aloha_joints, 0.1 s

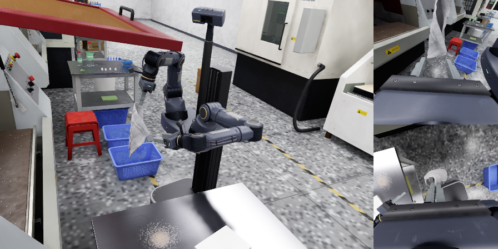R joints -64 56 -41 44 5 90 53, 488 140 1174, 25 -8 -97, -31 -95 0, 2. L joints 85 64 87 92 -10 67 -84, 460 297 1044, 28 -92 -27, -96 -30 1, 52. Torso joints 524. Camera 1094 1296 1686, -56 -71 -43, -81 58 9
[1.486, 1.109, 1.525, 1.613, -0.180, 1.165, -1.467, 0.47, -1.120, 0.984, -0.708, 0.768, 0.080, 1.579, 0.928, 0.02, 0.524]

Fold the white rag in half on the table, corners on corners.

[1.381, 1.095, 1.482, 1.519, -0.208, 1.188, -1.457, 0.44, -1.111, 1.028, -0.737, 0.700, 0.095, 1.648, 1.092, 0.00, 0.524]
